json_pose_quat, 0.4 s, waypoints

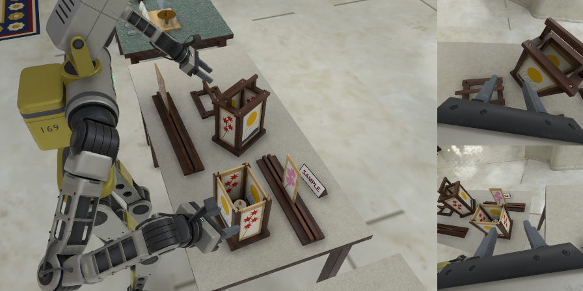R 307 -424 1078, 72 34 -60, 43 -90 0, 56. L 452 283 959, 70 -17 -69, -23 -97 0, 54. Base. Camera 162 -877 1860, 18 65 -74, 96 -27 0
{"right": {"position": [0.307, -0.424, 1.078], "rotation": [0.099, -0.872, -0.197, -0.437], "gripper": 0.056}, "left": {"position": [0.452, 0.283, 0.959], "rotation": [0.045, 0.913, -0.107, 0.391], "gripper": 0.054}, "base": [0.000, 0.000, 0.000]}

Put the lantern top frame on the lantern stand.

{"right": {"position": [0.283, -0.452, 1.101], "rotation": [0.117, -0.856, -0.230, -0.447], "gripper": 0.060}, "left": {"position": [0.457, 0.303, 0.935], "rotation": [0.099, 0.890, -0.229, 0.381], "gripper": 0.051}}
